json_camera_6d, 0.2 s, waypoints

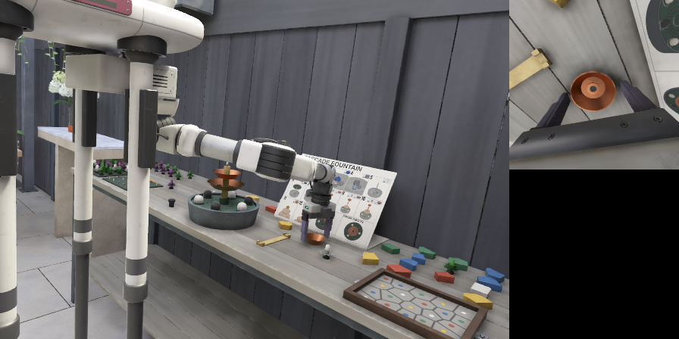R 212 232 1247, -10 98 18, 85 0 52, 94. Base. Camera 446, 11 -98 -17
{"arm": {"position": [0.212, 0.232, 1.247], "rotation": [-0.509, -0.205, 0.836, 0.854, -0.003, 0.520], "gripper": 0.094}, "base": [0.000, 0.000, 0.000]}

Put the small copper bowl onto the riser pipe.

{"arm": {"position": [0.212, 0.231, 1.247], "rotation": [-0.509, -0.206, 0.836, 0.854, -0.003, 0.520], "gripper": 0.089}, "base": [0.000, 0.000, 0.000]}
